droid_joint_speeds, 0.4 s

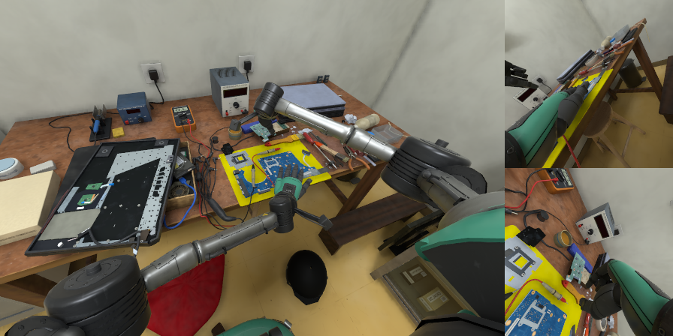R joints 65 45 -60 86 -157 75 -149, 642 -327 879, 3 -47 -88, 100 -1 4, 11, tips 15 28 124, 15 65 125, 6 44 74, -10 40 66, -22 39 59. L joints 55 -16 -92 60 -4 -42 68, 437 -323 745, 26 -24 -94, -70 62 -35, 28, tips 56 -104 75, 26 -140 101, 5 -154 102, -17 -145 97, -40 -123 85. Torso joints 236. Camera 137 -33 1288, 62 -29 -72, -38 -92 5

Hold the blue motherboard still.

[0.19, -0.16, -0.39, -0.22, -0.02, 0.04, 0.10, 0.88, 0.000, 0.000, 0.000, 0.000, 0.000, 0.000, 0.000, 0.000, 0.000, 0.000, 0.000, 0.000, 0.000, 0.000, 0.000, 0.01, 0.00, 0.00, 0.01, 0.01, -0.01, -0.01, 0.71, 0.000, 0.000, 0.000, 0.000, 0.000, 0.000, 0.000, 0.000, 0.000, 0.000, 0.000, 0.000, 0.000, 0.000, 0.000, -0.003]
